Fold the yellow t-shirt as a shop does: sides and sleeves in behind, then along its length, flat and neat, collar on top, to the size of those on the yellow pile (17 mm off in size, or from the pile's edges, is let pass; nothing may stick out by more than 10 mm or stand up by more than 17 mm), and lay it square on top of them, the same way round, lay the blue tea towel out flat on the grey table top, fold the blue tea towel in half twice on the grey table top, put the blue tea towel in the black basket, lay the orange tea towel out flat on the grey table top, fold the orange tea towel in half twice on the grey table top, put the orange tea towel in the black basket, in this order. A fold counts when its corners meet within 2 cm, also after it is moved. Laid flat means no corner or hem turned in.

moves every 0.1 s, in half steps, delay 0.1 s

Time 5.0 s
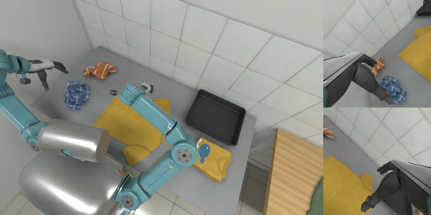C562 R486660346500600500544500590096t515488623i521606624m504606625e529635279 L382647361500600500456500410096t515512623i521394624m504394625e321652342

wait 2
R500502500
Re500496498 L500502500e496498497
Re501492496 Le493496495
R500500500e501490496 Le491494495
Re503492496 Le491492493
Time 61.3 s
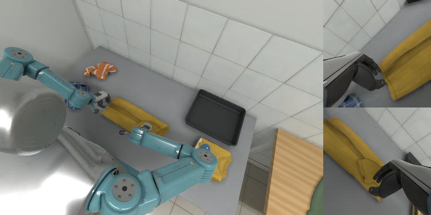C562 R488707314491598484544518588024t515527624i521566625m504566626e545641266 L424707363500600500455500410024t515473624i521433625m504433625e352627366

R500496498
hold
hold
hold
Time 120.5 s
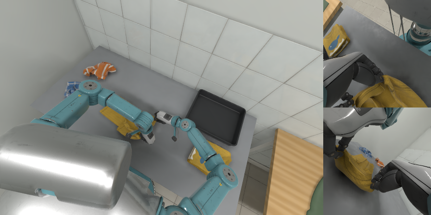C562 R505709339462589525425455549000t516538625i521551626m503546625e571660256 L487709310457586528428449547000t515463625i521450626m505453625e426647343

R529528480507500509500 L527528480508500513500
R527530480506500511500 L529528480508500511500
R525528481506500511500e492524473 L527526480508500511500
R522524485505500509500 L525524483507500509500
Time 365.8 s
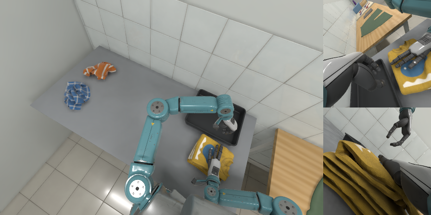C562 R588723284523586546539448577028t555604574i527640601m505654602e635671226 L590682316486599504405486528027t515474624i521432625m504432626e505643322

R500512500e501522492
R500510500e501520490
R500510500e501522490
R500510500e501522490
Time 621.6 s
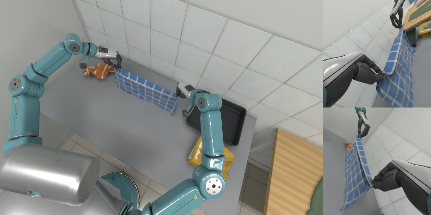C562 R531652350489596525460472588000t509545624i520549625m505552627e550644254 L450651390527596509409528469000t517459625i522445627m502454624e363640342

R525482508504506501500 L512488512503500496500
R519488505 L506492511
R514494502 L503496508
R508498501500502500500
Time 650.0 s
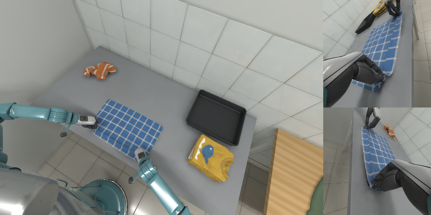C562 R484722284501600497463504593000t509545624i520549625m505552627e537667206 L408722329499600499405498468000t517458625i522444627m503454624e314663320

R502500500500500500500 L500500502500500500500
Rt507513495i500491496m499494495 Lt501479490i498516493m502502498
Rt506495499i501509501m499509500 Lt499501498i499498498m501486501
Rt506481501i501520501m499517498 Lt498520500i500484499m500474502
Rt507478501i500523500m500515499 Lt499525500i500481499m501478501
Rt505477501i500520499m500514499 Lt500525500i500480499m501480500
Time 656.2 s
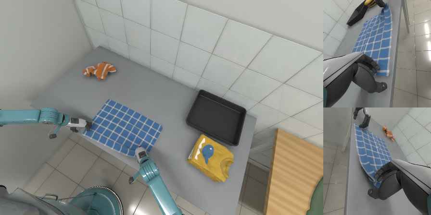C562 R485715284501600497463504593036t515521624i521572625m504572626e529665200 L392721323483598495407482468044t515482624i521424625m504424626e308661306

R504492499 L469498489
R504492499 L473498490
R502492498 L477498493500500502500
R500494498 L483496493
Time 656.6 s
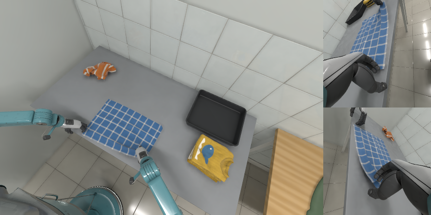C562 R486713283501600497463503593036t515521624i521572625m504572626e529665199 L386721321481598494407480468043t515482624i521424625m504424626e302661303

R500494500 L488492496
R500492500 L490488497
R500492500 L492482497500500498500
R500492500 L494476497
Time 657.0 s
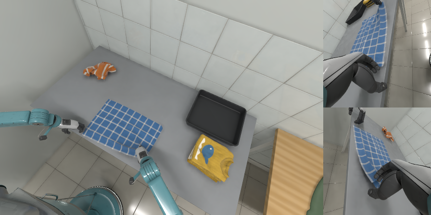C562 R486712283501600497463504593036t515521624i521572625m504572626e529664199 L383719320481598494407480468043t515482624i521424625m504424626e300660301

R500494500 L496472499500500498500
R500494502 L496472499500500498500
R500496500 L498476500500500498500
R500496500 L498482500500500498500
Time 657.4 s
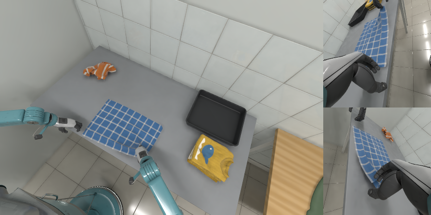C562 R486710283501600497463504593036t515521624i521572625m504572626e529664199 L382713320483598494407482468043t515482624i521424625m504424626e298659299

L500488500
L500494500
hold
hold
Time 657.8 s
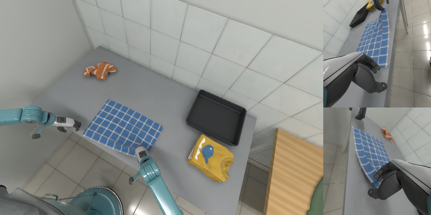C562 R486710283501600497463504593036t515521624i521572625m504572626e530664199 L382711320483598494407483468043t515482624i521424625m504424626e297658299

R501504496
R501508492
R502510488
R502512486
R502514484
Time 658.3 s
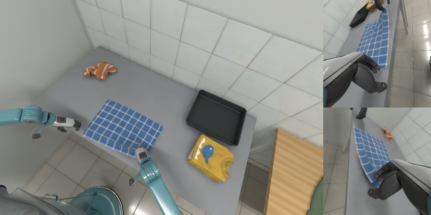C562 R486711282501600497463504593036t515521624i521572625m504572626e530664198 L382711320483598494407483468043t515482624i521424625m504424626e297658299

R502514484
R502512486
R501510490
hold
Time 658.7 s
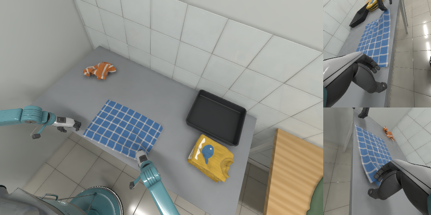C562 R487714279501600497463504593036t515521624i521572625m504572626e530665194 L382711320483598494407482468043t515482624i521424625m504424626e297658299

hold
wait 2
Rm500508500
hold
Rm500508500
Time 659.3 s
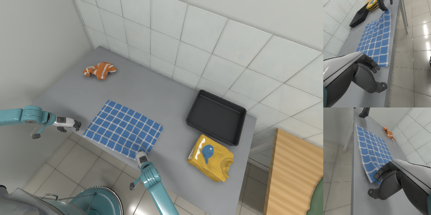C562 R487714278501600497463504593036t515521624i521572625m504574626e530665194 L382711320483598494407482468043t515482624i521424625m504424626e297658299

Rm500509500
Rm500509500
Rm500509500
hold
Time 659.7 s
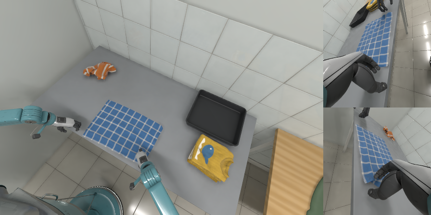C562 R487714278501600497463504593042t515521624i521572625m504586626e530665194 L382711320483598494407482468043t515482624i521424625m504424626e297658299

hold
hold
R498500502500502500500m500497500
R495500503500508500500m500492500
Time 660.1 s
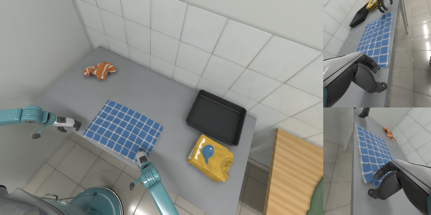C562 R487714278501600497463504593045t515521624i521572625m504591626e530665194 L382711320483598494407482468043t515482624i521424625m504424626e297658299

R491502507500516500500m500488500
R486502512500524500500m500488500
R484502514500530500500m500488499
R482502515502532500500t500505499i500496499m500501499
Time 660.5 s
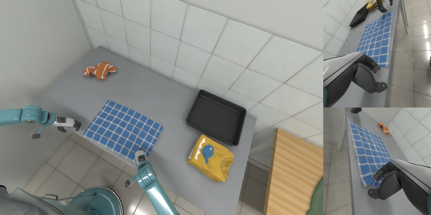C562 R484715280501600496476504597039t515521624i521572625m504578626e530665196 L382711320483598494407482468043t515482624i521424625m504424626e297658299

R482502515502532500500t500501500i500499500m500498500
R482502515500532500500t500501500i500499500m500499500e495500536
R484502516500532500500t501507499i500496500m500494500
R484500516500532500500t500498500i500501500m500497500
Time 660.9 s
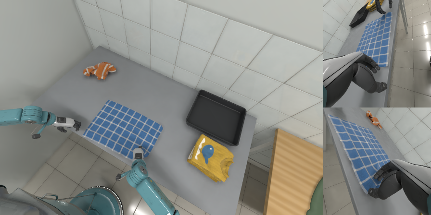C562 R481715283500600497500503600034t515523624i521571625m504575625e529667203 L382711320483598494407482468043t515482624i521424625m504424626e297658299

R482502515500532500500m500498500 L500498500
R482502515502530500500
R482502513502530500500 L500500500
R484502512500528500500
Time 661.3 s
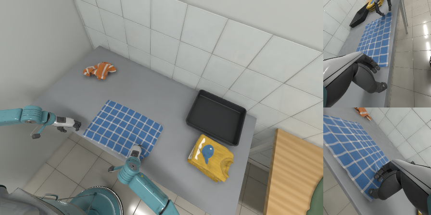C562 R477715287499600498523502597034t515522624i521571625m504572625e526669212 L382711320483598494407482468043t515482624i521424625m504424626e297658299

R488502510500520500500
R493500507500512498500
R498500502
hold
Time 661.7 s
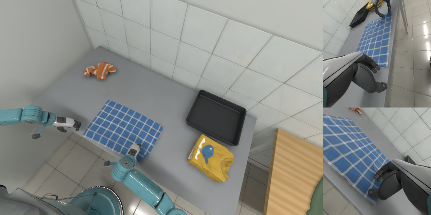C562 R475716288499600498536502593035t515522624i521571625m504572625e523670219 L382711320483598494407482468043t515482624i521424625m504424626e297658299

hold
R500510500
R500520500
R500526500
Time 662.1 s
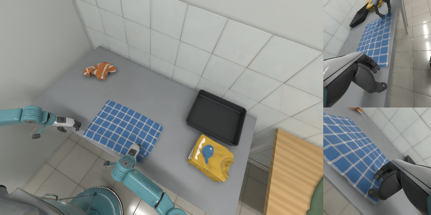C562 R475717288499600498536502593035t515522624i521571625m504572625e523670219 L382711320483598494407482468043t515482624i521424625m504424626e297658299

R500528500
R500526500
R500522500
R500514500
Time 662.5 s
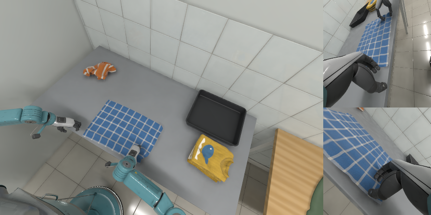C562 R475722288499600498536502593035t515522624i521571625m504572625e522674218 L382711320483598494407482468043t515482624i521424625m504424626e297658299

hold
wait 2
R500500500
R500504500
R500506500
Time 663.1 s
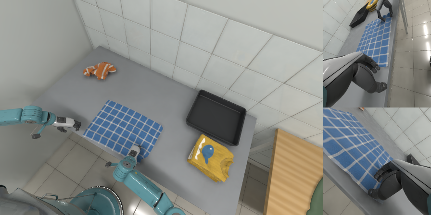C562 R475724288499600498536502593035t515522624i521571625m504572625e522675218 L382711320483598494407482468043t515482624i521424625m504424626e297658299

R500508500
R500510498
Ri500501501
R498508498498502502500t500500501
Ri500502501m500501501
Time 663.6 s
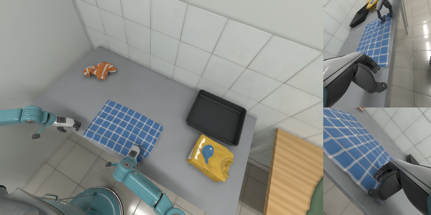C562 R475724289500600499536501593034t515522624i521571625m504571625e522675218 L382711320483598494407483468043t515482624i521424625m504424626e297658299

hold
R500510498i501502501
hold
Rt500506500i500495500m500495500
R500508498i500494500
Rt500507500i500494500m500495500
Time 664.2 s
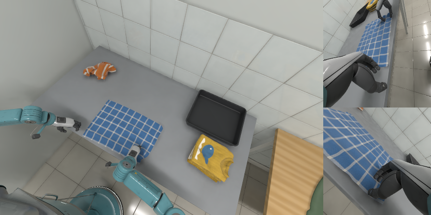C562 R475724289499600499537501593033t515522625i521570626m504571625e522675218 L382711320483598494407483468043t515482624i521424625m504424626e297658299

Rt500506500i500494500m500495500
Rt500506500i500494500m500495500
Rt500506500i500494500m500495500
R500508500t500506500i500494500m500495500
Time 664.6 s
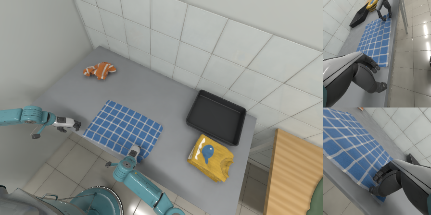C562 R475724289499600499536502593019t515529625i521563626m504564625e522675218 L382711320483598494407483468043t515482624i521424625m504424626e297658299

Rt500507500i500494500m500495500
Rt500507500i500493500m500495500
R500508498t501507499i500493499m500495500
Rt501508499i500493499m500495500
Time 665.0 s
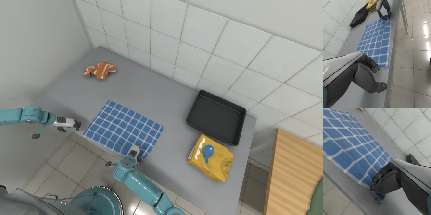C562 R475724289499600498537502593006t514536625i521556626m504558625e522675218 L382711320483598494407483468043t515482624i521424625m504424626e297658299

Rt501508499i500493499m500494500
Rt500503499m500494499
Ri500494498m500494499
R500506498i500497499m500494499
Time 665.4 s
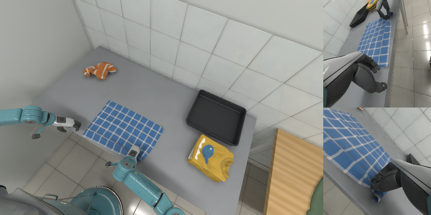C562 R475724289499600498536502593000t515538626i521552626m504553626e522675218 L382711320483598494407483468043t515482624i521424625m504424626e297658299

R500506498t500509498i499496499m500499499
R500508498t501513497i499494498m501499499
Rt501516495i499492497m501498498
hold
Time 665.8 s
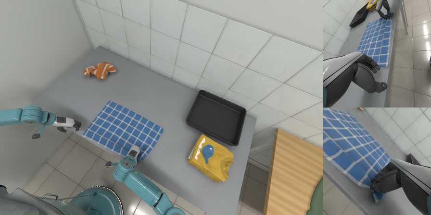C562 R475724289499600498536502593000t515537625i521551626m504550626e522675218 L382711320483598494407483468043t515482624i521424625m504424626e297658299

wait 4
R502508500
hold
hold
R502508502
hold
hold
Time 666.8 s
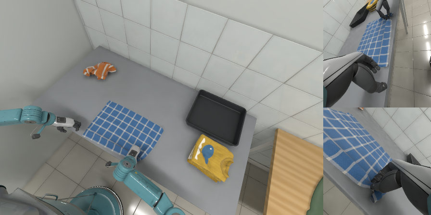C562 R475724289499600498536502593000t515538625i522551626m504551625e522675218 L382711320483598494407483468043t515482624i521424625m504424626e297658299

hold
R502506500
hold
R502508502
hold
hold
hold
R502506500
hold
R502508500
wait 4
R502506500
hold
hold
R502500502t501519493i498488495m500496497
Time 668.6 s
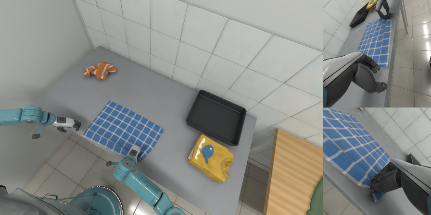C562 R475724289499600498536502593000t515538625i522551626m504551625e522675218 L382711320483598494407483468043t515482624i521424625m504424626e297658299

R502496502t501520493i498487495m500495498
R501486504498500500500
R501476506t502520493m500495498
R501472508496500501500
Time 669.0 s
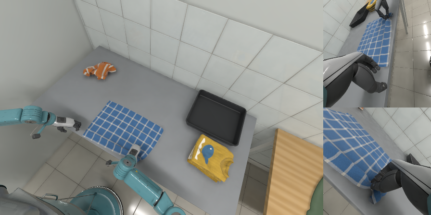C562 R475722290499600497536503593000t515539625i521551626m504550625e522674219 L382711320483598494407482468043t515482624i521424625m504424626e297658299

R501472508493500503500
R501472508492500503500
R501474506490500502500
R501476506489500504500
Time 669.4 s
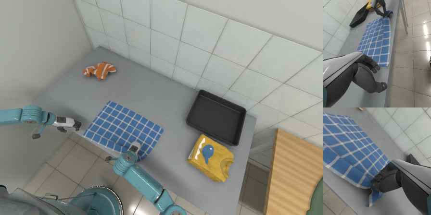C562 R475716291497600492536509593000t515539625i521551626m504550625e522671221 L382711320483598494407482468043t515482624i521424625m504424626e297658299

R499476508489500504500
R499478508489500504500
R501480506489500504500
R501486504493500503500
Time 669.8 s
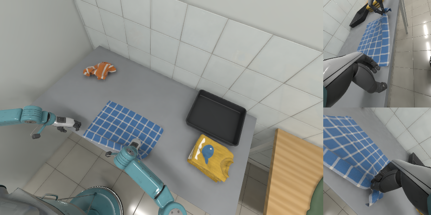C562 R475711292494598484536517592000t515539625i521551626m504550625e521668225 L382711320483598494407482468043t515482624i521424625m504424626e297658299

R500492502496500501500
hold
hold
R500500500
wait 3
R502500500
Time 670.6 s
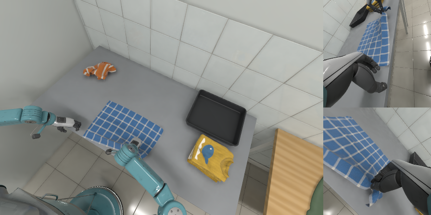C562 R475709293493598481536520591000t515539625i521551626m504550625e520667226 L382711320483598494407482468043t515482624i521424625m504424626e297658299

R502500498
R505500495498498498500
R507502491497498495500
R512502488497498493500
R512502488497498493500
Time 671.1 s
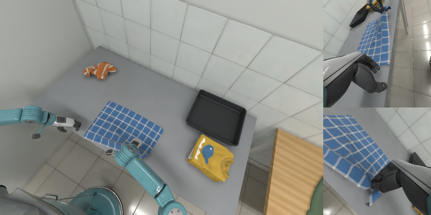C562 R476709292495598480535521591000t515539625i521551626m504550625e520666226 L382711320483598494407482468043t515482624i521424625m504424626e297658299

R510502487497498492500
R510504487495498491500
R508506489495498491500e500490502
R505506493497500492500
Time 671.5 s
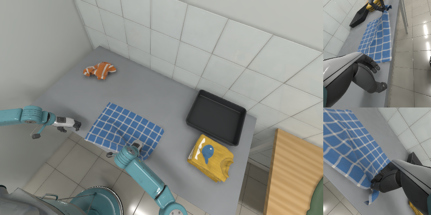C562 R479710289501597477535521591000t515539625i521551626m504550625e521666225 L382711320483598494407483468043t515482624i521424625m504424626e297658299

R503506494497500492500
R501508496495498491500
R500508500495496491500
R498508502497498493500
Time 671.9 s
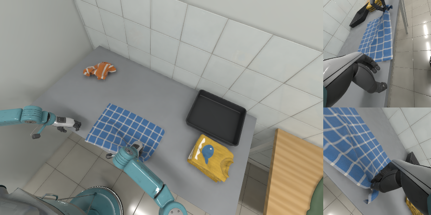C562 R480711287507597475536521591000t515539625i521551626m504550625e520665226 L382711320483598494407482468043t515482624i521424625m504424626e297658299

R496512501497498493500
R492514503497498493500
R489516504497498492500
R491516505499500492500
